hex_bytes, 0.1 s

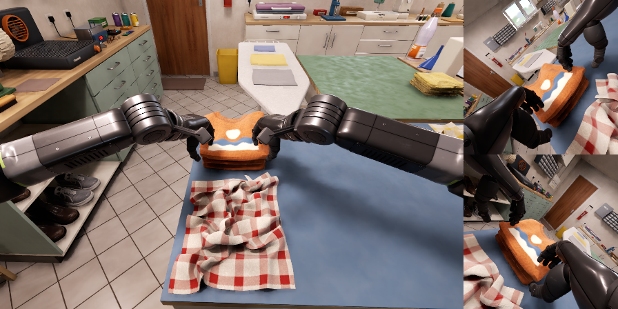R 86 375 466, -9 98 20, -41 -22 88, 45, tips 15 17 124, 21 77 126, 4 77 125, -13 77 122, -28 79 109. L -78 375 466, 9 98 20, -41 22 -89, 45, tips 15 -17 124, 21 -77 125, 4 -77 125, -13 -77 122, -28 -79 110. Base. Head 0 34. Camera 1327, 0 65 76, 100 0 0

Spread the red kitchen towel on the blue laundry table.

7F97E479E8137FD7F18548008008008008008008008008008008008008008008007FB81D7A27EE7FD80F84D800800800800800800800800800800800800800800800800800800800800
